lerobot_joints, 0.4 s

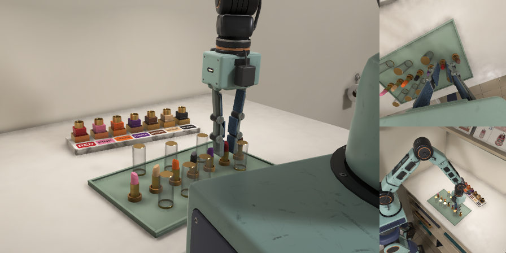R joints 10 40 -5 109 7 32 -25, 483 -115 51, -1 0 -100, 10 -99 0, 22. Torso joints 404. Camera -92 263 328, 84 -43 -34, -44 -90 4
{"j1.pos": 9.8, "j2.pos": 40.1, "j3.pos": -5.4, "j4.pos": 108.7, "j5.pos": 6.6, "j6.pos": 31.7, "j7.pos": -25.4, "grip.pos": 16, "t1.pos": 403.7}

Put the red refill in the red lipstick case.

{"j1.pos": 10.0, "j2.pos": 41.3, "j3.pos": -5.2, "j4.pos": 108.8, "j5.pos": 6.7, "j6.pos": 30.4, "j7.pos": -25.5, "grip.pos": 16, "t1.pos": 403.7}
